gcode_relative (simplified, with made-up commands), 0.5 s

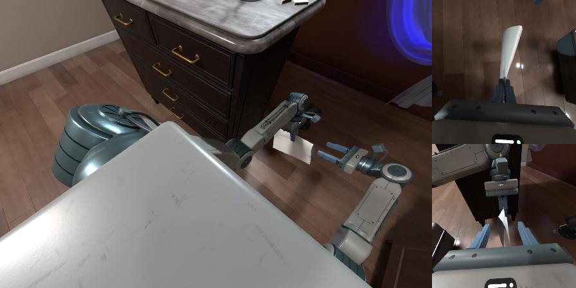R 658 -95 452, 16 89 -42, 98 -17 0, 61. L 680 34 378, -7 -42 -91, -99 17 0, 2. Camera 103 45 1022, 37 35 -86, 68 -73 0

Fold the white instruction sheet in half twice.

T1 G91 G1 X0.4 Y0.2 Z15.4
T2 G91 G1 X-1.0 Y0.2 Z15.5 A0.0 B0.0 C0.0 S0.0
